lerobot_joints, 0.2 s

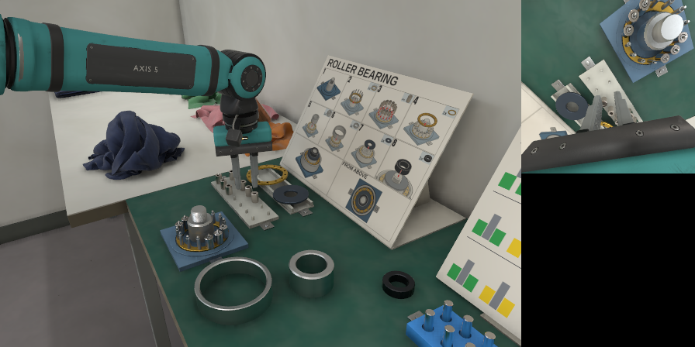R joints 13 14 92 0 75 -58, 770 -165 77, 0 0 -100, -70 71 0, 23. Camera 194 -679 486, 69 57 -45, 61 -79 -6
{"j1.pos": 13.1, "j2.pos": 13.8, "j3.pos": 91.6, "j4.pos": 0.0, "j5.pos": 74.7, "j6.pos": -57.7, "grip.pos": 21}

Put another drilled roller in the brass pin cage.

{"j1.pos": 12.0, "j2.pos": 16.8, "j3.pos": 89.8, "j4.pos": 0.3, "j5.pos": 73.1, "j6.pos": -62.6, "grip.pos": 21}
